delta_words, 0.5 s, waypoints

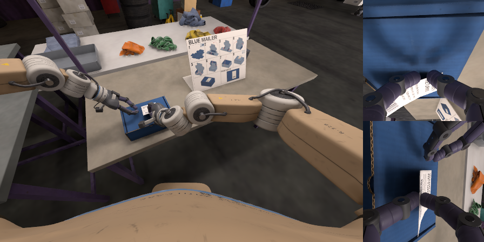R -137 419 342, -54 58 62, -23 -80 55, 0, tips 0 -10 144, 0 2 144. L -222 447 380, 53 82 24, -41 0 91, 7, tips 0 12 146, 0 -11 147. Base. Head 0 55. Camera 552, 0 82 57, 100 0 0

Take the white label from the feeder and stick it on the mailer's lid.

R left 5 up 11 away 13 tipnear 8 tipright 4 open 1t500508496i500486492 L down 15 tipaway 0t500500500i500500500 B500500500
